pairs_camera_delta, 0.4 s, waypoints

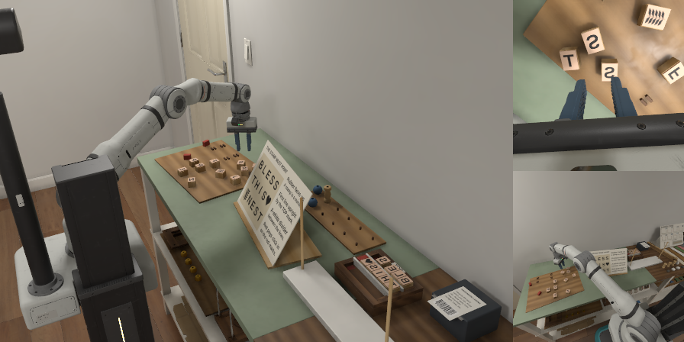R -49 -91 2085, 6 89 46, -99 -1 15, 31. Base. Camera 978, -5 -89 -46

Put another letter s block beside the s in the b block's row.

position x=-13 y=+22 z=+21 rotation rx=+0.2 ry=+4.0 rz=+2.1 | base forward=+0 left=+0 turn_left=+0.0
